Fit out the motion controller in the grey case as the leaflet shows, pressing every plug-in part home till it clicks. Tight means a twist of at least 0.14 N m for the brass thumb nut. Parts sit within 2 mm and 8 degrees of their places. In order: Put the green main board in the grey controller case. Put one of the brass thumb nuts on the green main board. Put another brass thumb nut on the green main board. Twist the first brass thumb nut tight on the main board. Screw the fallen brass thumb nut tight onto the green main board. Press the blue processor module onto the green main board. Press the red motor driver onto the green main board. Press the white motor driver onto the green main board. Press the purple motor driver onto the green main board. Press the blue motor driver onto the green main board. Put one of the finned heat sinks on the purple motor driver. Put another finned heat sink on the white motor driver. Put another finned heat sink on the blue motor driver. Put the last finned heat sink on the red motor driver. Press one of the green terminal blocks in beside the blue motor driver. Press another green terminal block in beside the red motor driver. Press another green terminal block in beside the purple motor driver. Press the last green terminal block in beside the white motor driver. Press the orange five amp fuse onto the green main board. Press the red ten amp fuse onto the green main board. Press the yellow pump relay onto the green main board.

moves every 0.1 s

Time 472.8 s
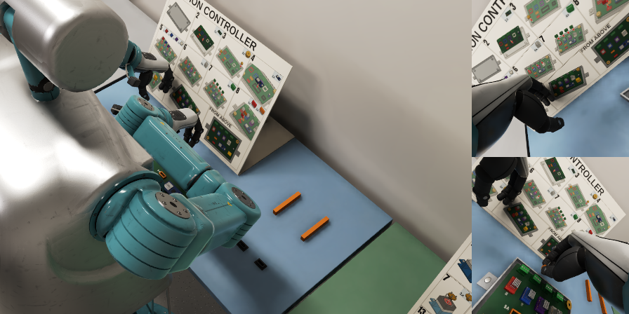C551 R474762468507600506575491565001t515538624i521554625m504555625e500725394 L453761508494600498426494433040t515481624i521426625m504426625e368692507

hold
hold
L496500502t500498500i500502500m500502500
L491500505t500496500m500501500
L483500509t500498500
L479500511
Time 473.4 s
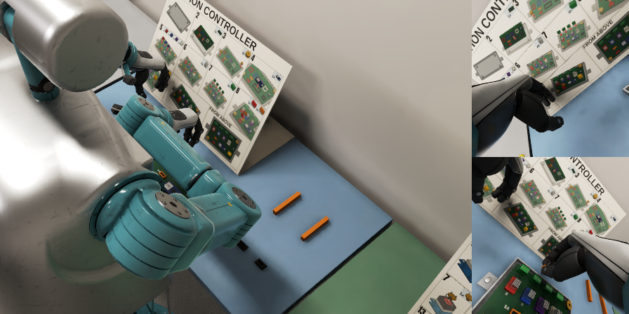C551 R474762468506600506575492565001t515538624i521554625m504555625e500725394 L449761510494600498426494433036t515478624i521427625m505427625e365690506

L481500510t500501500
L487500507
L494500504
L498500501
hold
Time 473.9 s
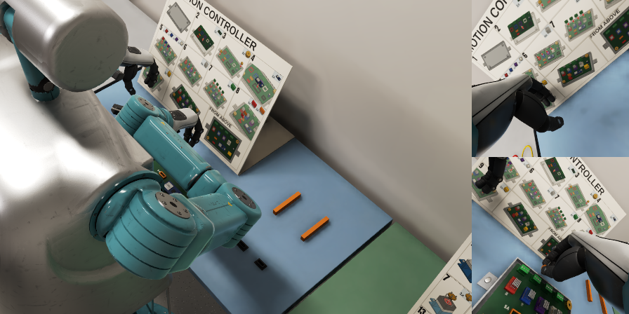C551 R474762468506600506576492565001t515538624i521554625m504555625e500725394 L444761513494600498426494433036t515479624i521428625m505427625e360685505

hold
hold
B496500500
B483500500
B468499500
B459499500
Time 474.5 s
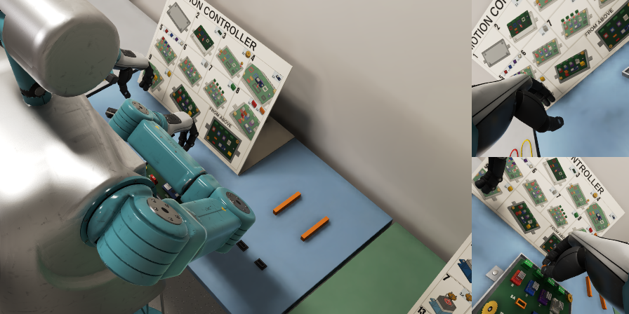C551 R469762464506600505576492565001t515538624i521554625m504555625e495725389 L439761509494600497426493433036t515479624i521427625m505427625e355685501

B460499500
B471499500
hold
hold
hold
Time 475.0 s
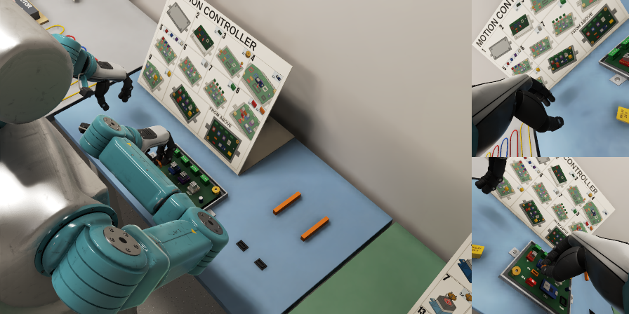C551 R460762455506600506575491565001t515538624i521554625m504555625e486725381 L429761500494600498426494433036t515479624i521428625m505427625e346685492

hold
hold
hold
hold
R500508501
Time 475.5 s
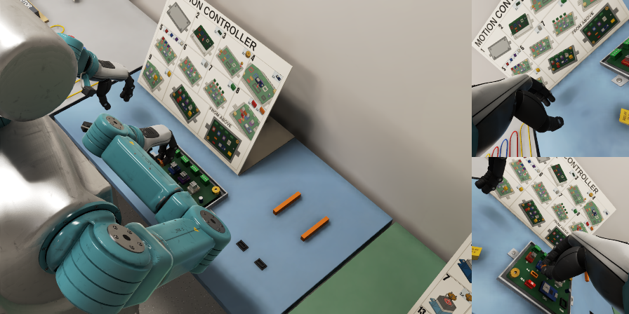C551 R460762455506600506576492565001t515538624i521554625m504555625e486725381 L430761501494600498426494433036t515479624i521428625m505427625e346685492

R500516501
R500516501
R500511501
R500507500
R500505500
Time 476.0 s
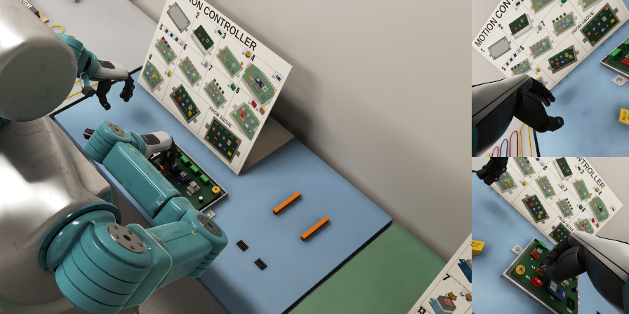C551 R460768456506600506576492565001t515538624i521554625m504555625e485727380 L430761501494600498426494433036t515479624i521428625m505427625e346685492

R500504500
R500502500
R500501500i500492497m501495497
hold
hold
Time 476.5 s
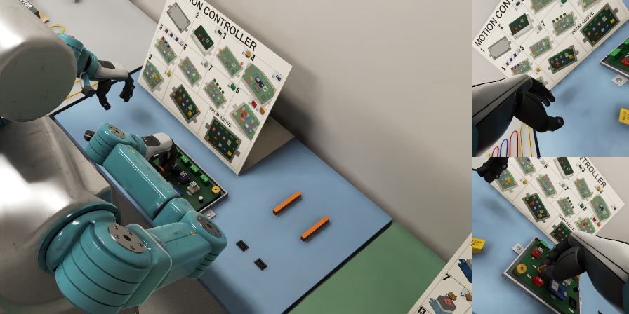C551 R460769455506600506575492565001t515538624i521554625m505555625e485727379 L430761501494600498426494433036t515479624i521428625m505427625e346685492

R500502500500501499500
R500504500499502498500
R500505500
R500504500
R501503500
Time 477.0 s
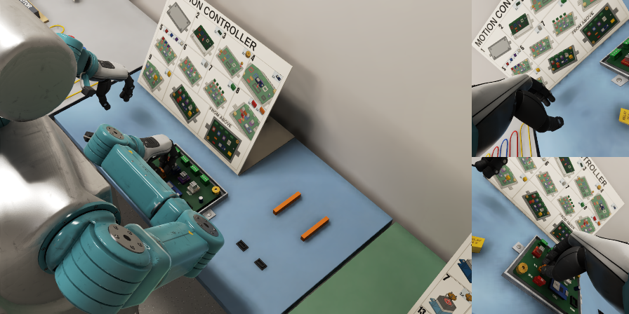C551 R460771456508600505576491564001t515538624i522554625m505555624e483727380 L430761501494600498426494433036t515479624i521428625m505427625e346685492

hold
hold
R500503500t502514495i499491497
R500504499t503515494m500494498
Ri499490496
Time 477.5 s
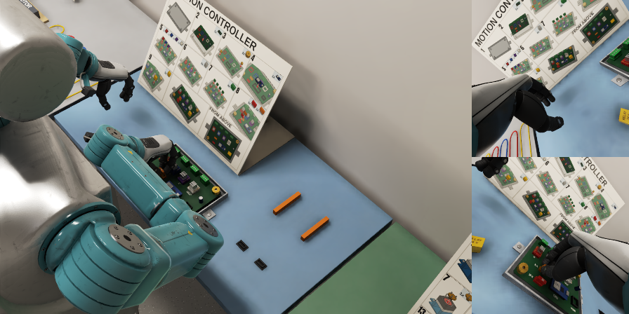C551 R460771456508600505576491564000t515539624i522554626m505554624e483727380 L430761501494600498426494433036t515479624i521428625m505427625e346685492

hold
hold
R501500500
R501498500t502514495i498491496m500495498
hold
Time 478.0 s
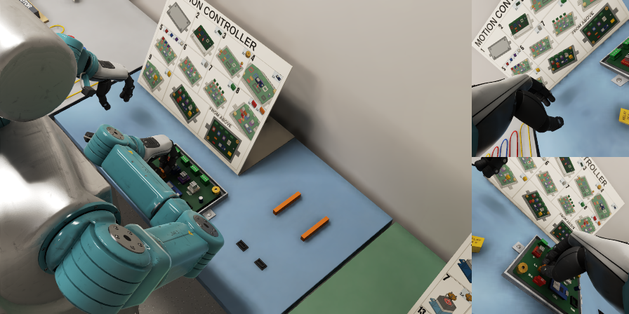C551 R460771455508600505576491564000t516538624i522553625m505554625e483727380 L430761501494600498426494433036t515479624i521428625m505427625e346685492

R500499500
hold
hold
Rt501507498i500496499m500498499
Rt499500500i500499500m500500501
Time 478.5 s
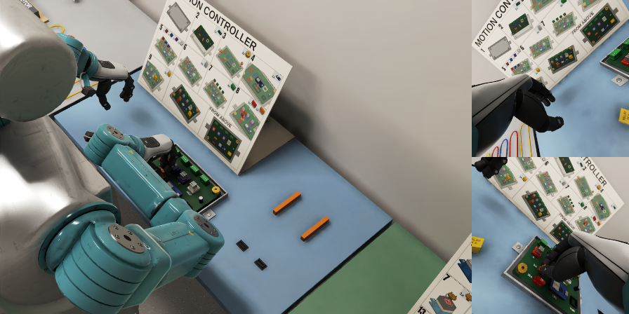C551 R460771456508600505576491564001t516538624i521554625m505554625e483727380 L430761501494600498426494433036t515479624i521428625m505427625e346685492

Rt500499500i500501500m500501500
R500500500t500499500i500501500m500502500
Rt500498499i500502499m500502499
Rt500498500i500503500m500503500
Rt500497500i500503500m500503500
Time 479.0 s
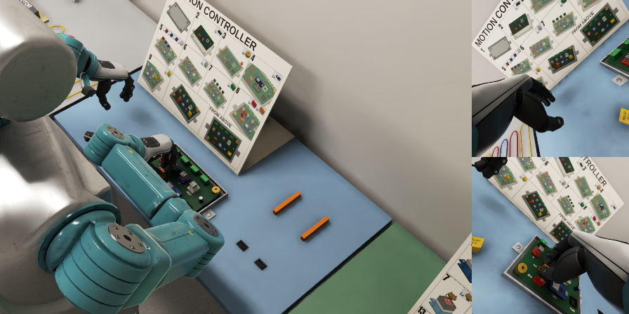C551 R460770455508600505576491564007t515535624i521557625m505557625e483727380 L430761501494600498426494433036t515479624i521428625m505427625e346685492

Ri500504500m500503500
hold
Rm500502500
hold
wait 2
Rm499501501
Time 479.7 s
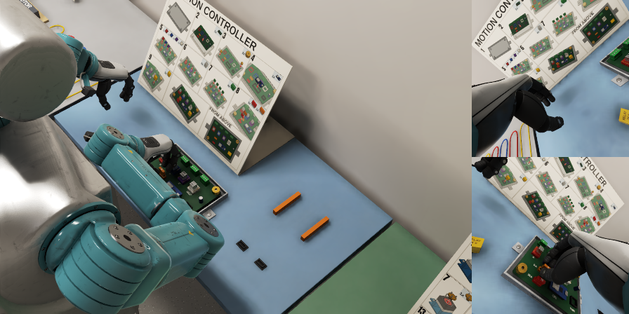C551 R460770455508600505576491564012t515533624i521561625m505560625e483727380 L430761501494600498426494433036t515479624i521428625m505427625e346685492

R501500499
hold
hold
hold
Ri500499500m500499500
Rt500504500i500496500m500495500
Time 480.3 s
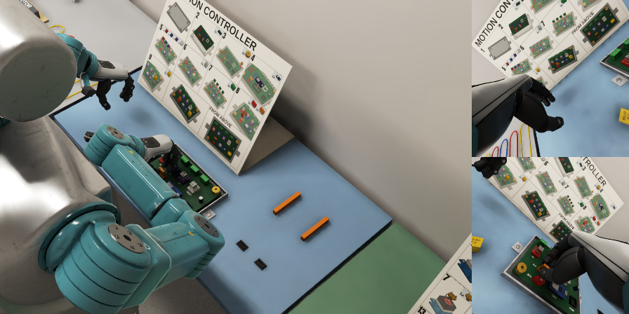C551 R461770455508600505576491564012t515533624i521560625m504560625e484727380 L430761501494600498426494433036t515479624i521428625m505427625e346685492

hold
Ri500495500m500495500
Rt500503500i500495500m500494500
Rt500503500i500495500
Rt500501499i500499499m500499499
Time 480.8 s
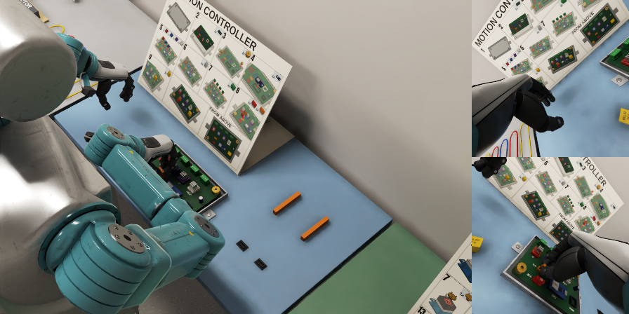C551 R461770455508600505576491564003t515536625i521555626m504553626e484727380 L430761501494600498426494433036t515479624i521428625m505427625e346685492

Rt500507497i500497498m501499498
Rt501512496i499494497m501498498
Rt501513496i499493497m500497498
Rm500496498
Ri500492497
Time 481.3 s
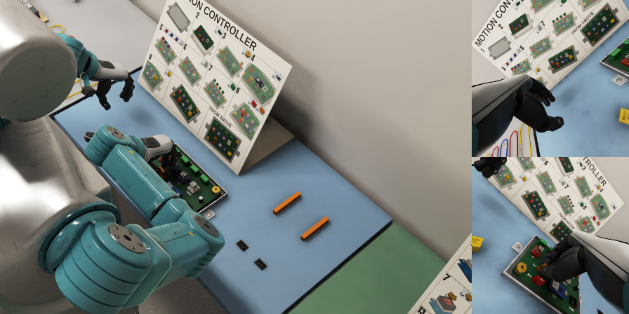C551 R461770455508600505576491564001t516538624i521555625m504554625e484727380 L430761501494600498426494433036t515479624i521428625m505427625e346685492

Rt501511496
hold
hold
hold
R500501500t501512496m500495498
R500502500t501513496i499491497
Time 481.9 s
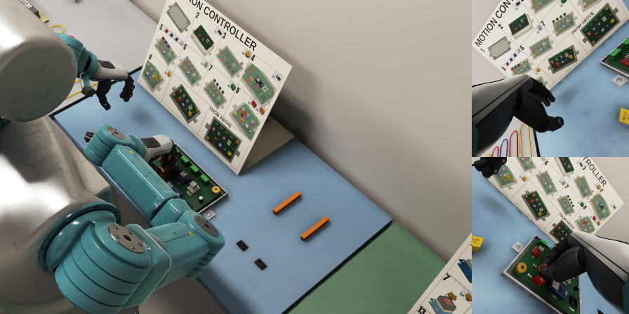C551 R461771455508600505576491564001t516538624i522554625m504554625e484727380 L430761501494600498426494433036t515479624i521428625m505427625e346685492

R500502500t501513495
hold
hold
R500502500
R500503499
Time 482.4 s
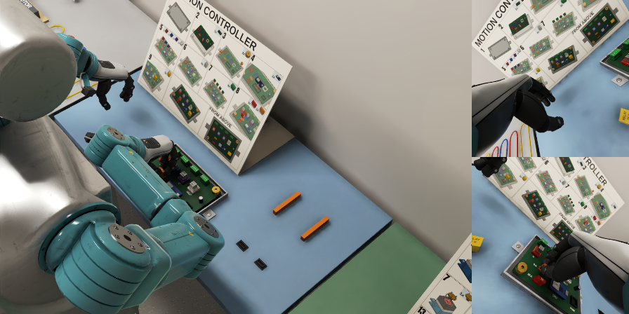C551 R461771455508600505576491564000t516538624i522554625m504554625e483727379 L430761501494600498426494433036t515479624i521428625m505427625e346685492

R499503499
hold
hold
R500503500t503522491i498485493m501492496
Rt504533482i498478488m501488493
